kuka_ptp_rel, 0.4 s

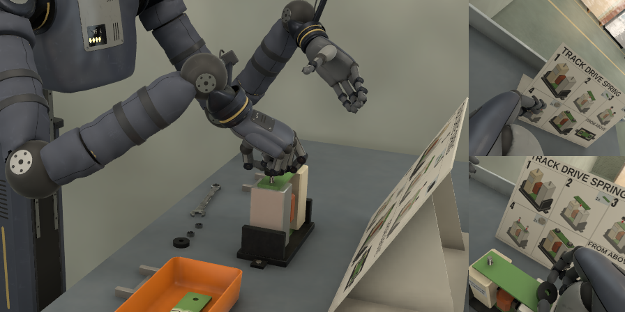R joints 37 24 -25 102 47 -82 24, 570 -104 151, -10 32 -94, 95 32 1, 14, tips 17 26 107, 17 66 108, 7 45 63, -10 43 56, -22 41 51. L joints 27 14 -2 118 40 -87 88, 576 125 265, 27 -91 -33, -81 -40 44, 96, tips 15 12 123, 21 -106 124, 4 -106 125, -13 -107 122, -28 -104 102. Torso joints 721. Base. Camera 1103 -1195 585, -46 83 -32, 87 50 3

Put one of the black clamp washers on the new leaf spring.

R: PTP_REL {A1 -0.26, A2 -0.05, A3 -0.14, A4 0.80, A5 -0.31, A6 -0.23, A7 0.56}
R: GRIP(0.0)
R: SET_thumb({thumb_x -0.2, thumb_y -1.1, thumb_z 0.3})
R: SET_index({index_x 0.0, index_y 1.3, index_z 0.9})
L: PTP_REL {A1 -0.11, A2 0.05, A3 0.10, A4 0.25, A5 0.08, A6 -0.07, A7 0.04}
